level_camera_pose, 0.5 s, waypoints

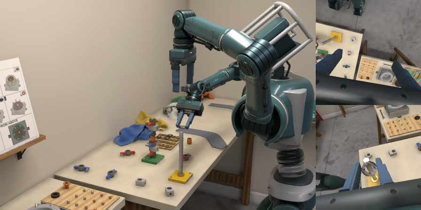R 103 548 1532, -37 58 -73, -89 0 45, 33. L 82 297 1227, 0 100 0, -43 0 -90, 110. Base. Camera 1605, 0 29 96, 100 0 0
R526637633463558427411500545033 L521574557500600500457500410110 B500500500

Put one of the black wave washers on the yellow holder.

R524639626463558427411500545030
